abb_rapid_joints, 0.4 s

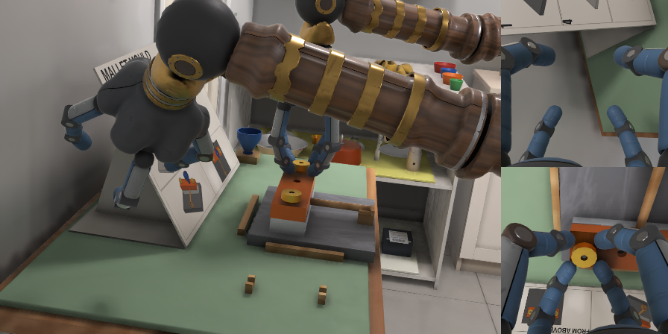R joints 32 23 -64 90 21 -99 -31, 620 -94 98, 1 0 -100, 43 90 0, 39, tips 0 -30 179, 30 0 179, 0 29 179, -29 0 179. L joints 26 8 -6 96 42 -77 12, 730 285 191, 59 -47 -65, -76 -60 -25, 99, tips 0 59 179, 59 0 179, 0 -59 179, -59 0 179. Torso joints 578. Camera 249 994 470, 38 -87 -32, -90 -42 8
T_ROB_R: MoveAbsJ [32.1,23.1,-64.3,89.8,20.6,-99.2,-30.7], vmax, fine, tool0;
T_ROB_R: g_MoveTo 39.4;
T_ROB_R: Set_thumb [0.0,-29.8,178.8];
T_ROB_R: Set_index [29.6,0.3,179.1];
T_ROB_R: Set_middle [0.4,29.2,178.9];
T_ROB_R: Set_ring [-29.4,0.3,178.7];
T_ROB_L: MoveAbsJ [26.0,7.7,-6.4,96.4,42.4,-76.5,12.5], vmax, fine, tool0;
T_ROB_L: g_MoveTo 98.5;
T_ROB_L: Set_thumb [0.0,59.0,179.0];
T_ROB_L: Set_index [58.8,0.4,178.9];
T_ROB_L: Set_middle [0.0,-59.1,178.7];
T_ROB_L: Set_ring [-58.9,0.4,178.6];
Set_torso [577.9];

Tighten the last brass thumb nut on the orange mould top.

T_ROB_R: MoveAbsJ [37.1,29.9,-76.1,89.6,28.9,-96.3,-72.7], vmax, fine, tool0;
T_ROB_R: g_MoveTo 39.2;
T_ROB_R: Set_thumb [0.0,-29.1,178.7];
T_ROB_R: Set_index [29.4,0.3,179.1];
T_ROB_R: Set_middle [0.3,29.3,178.8];
T_ROB_R: Set_ring [-29.5,0.2,178.7];
T_ROB_L: MoveAbsJ [26.0,7.7,-6.5,96.5,42.4,-76.6,12.6], vmax, fine, tool0;
T_ROB_L: g_MoveTo 98.7;
T_ROB_L: Set_thumb [0.0,58.9,179.0];
T_ROB_L: Set_index [59.0,0.3,178.9];
T_ROB_L: Set_middle [0.5,-59.6,178.6];
T_ROB_L: Set_ring [-59.2,0.2,178.5];
